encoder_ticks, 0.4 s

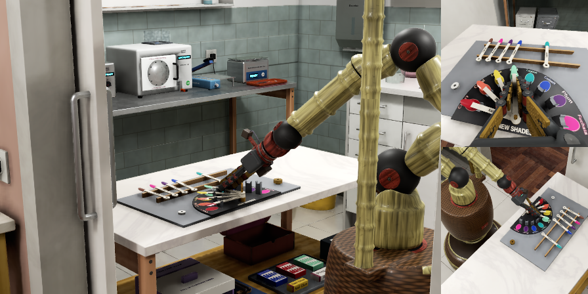R joints -23 -50 78 104 71 -5 113, 512 182 54, 72 22 -65, 29 -96 0, 10. Torso joints 32. Camera -992 1401 648, 76 -61 -24, -63 -78 -1
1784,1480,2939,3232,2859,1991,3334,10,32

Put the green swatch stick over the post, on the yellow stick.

1784,1480,2941,3231,2859,1990,3334,25,32
